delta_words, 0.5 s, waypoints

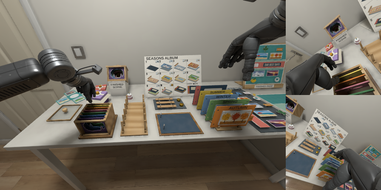R 291 111 316, 0 100 0, 11 0 99, 96, tips 15 -12 123, 21 106 124, 4 106 125, -13 107 122, -28 104 102. L -260 268 405, -2 100 4, 20 4 -98, 28, tips 15 -26 124, 24 -69 125, 7 -69 125, -10 -40 61, -22 -40 56. Base. Camera 417, -1 54 84, 100 2 0

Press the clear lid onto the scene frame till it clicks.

R right 0 tipaway 0 L left 94 away 25 ccw 34 tipright 1 open 4t500502500i499499500m500499500r500500505l500501504 B500500500
